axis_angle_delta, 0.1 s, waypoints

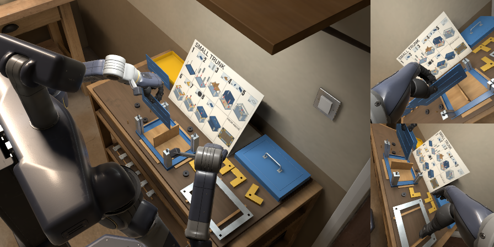R 422 -148 217, 0 0 -100, 77 64 0, 96, tips 15 -12 123, 21 106 124, 4 106 125, -13 107 122, -28 104 102. L 438 194 246, 6 0 -100, -99 9 -6, 0, tips 15 -40 125, 23 -54 125, 7 -52 126, -10 -42 58, -22 -41 53. Base. Camera -33 -646 1222, 38 53 -76, 81 -59 0

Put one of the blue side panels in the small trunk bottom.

right position: 0.0 0.1 0.0; rotation: -0.17 -0.97 -0.17 0.3; thumb: 0.0 0.0 0.0; ring: 0.0 0.0 0.0
left position: -4.6 -4.0 -2.5; rotation: -0.43 0.79 -0.43 0.5; thumb: -0.1 -0.7 -0.2; index: -0.1 0.4 -0.2; middle: 0.0 0.5 -0.3; ring: 0.0 0.0 -0.1; little: 0.1 0.0 0.0
base: 0.0 0.0 0.0
